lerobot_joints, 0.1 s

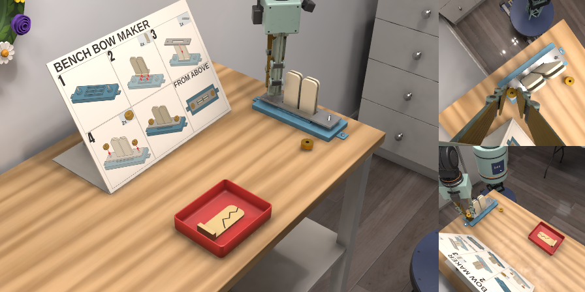R joints 38 37 114 -1 30 -10, 579 -426 70, 0 -1 -100, 45 89 -1, 29. Torso joints 121. Base. Camera 1419 653 881, -43 -68 -60, -85 53 1
{"j1.pos": 37.6, "j2.pos": 36.5, "j3.pos": 113.8, "j4.pos": -0.9, "j5.pos": 29.6, "j6.pos": -10.3, "grip.pos": 16, "t1.pos": 121.3, "forward.pos": 0.0, "left.pos": 0.0, "turn_left.pos": 0.0}

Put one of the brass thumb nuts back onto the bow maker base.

{"j1.pos": 37.6, "j2.pos": 36.8, "j3.pos": 113.9, "j4.pos": -0.8, "j5.pos": 29.3, "j6.pos": -10.4, "grip.pos": 11, "t1.pos": 121.3, "forward.pos": 0.1, "left.pos": 0.0, "turn_left.pos": 0.0}
